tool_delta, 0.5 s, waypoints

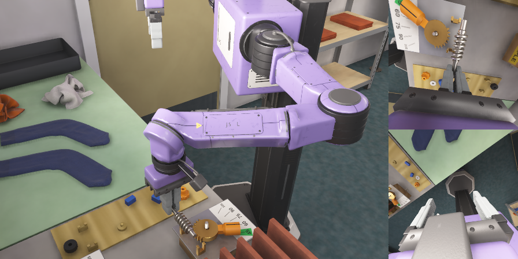R -109 385 989, 0 100 0, -18 0 98, 94. L -52 622 572, -1 100 0, -83 -1 -56, 9. Base. Camera 749, 0 58 81, 100 0 0

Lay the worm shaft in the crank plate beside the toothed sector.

R501500500 L513487524500500499491 B500500500
